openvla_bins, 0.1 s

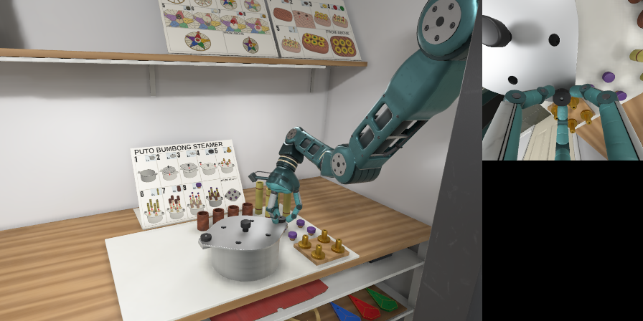R 121 173 995, -3 96 29, 67 -19 71, 30, tips 0 -24 152, 20 11 152, -20 12 152. Base. Camera 573, 2 -96 -28

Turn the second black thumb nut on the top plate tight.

128 128 128 127 163 138 16 128 134 126 121 124 124 135 124 124 128 128 128
